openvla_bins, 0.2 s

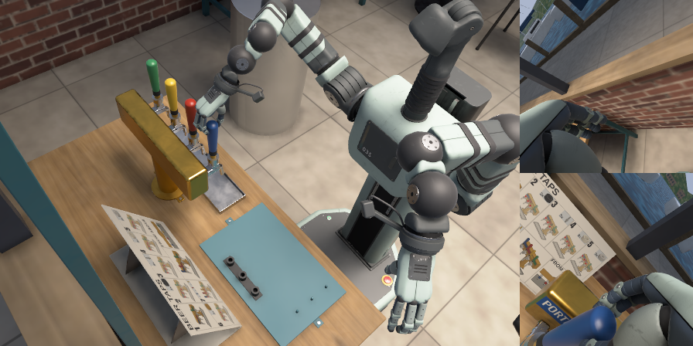R -128 -123 1131, -7 58 82, -83 42 -36, 25, tips 12 20 104, 20 57 106, 5 56 105, -8 36 47. L 224 211 722, -7 58 81, 8 -81 59, 81, tips 13 10 103, 18 -89 104, 3 -89 105, -11 -90 102. Base. Camera 1237, 7 -58 -81

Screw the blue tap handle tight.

128 128 128 123 180 200 31 128 126 129 128 129 129 128 128 128 128 128 128 128 128 128 128 128 128 255 128 128 128 128 128 128 128 128 128 128 128 128 128 128 128
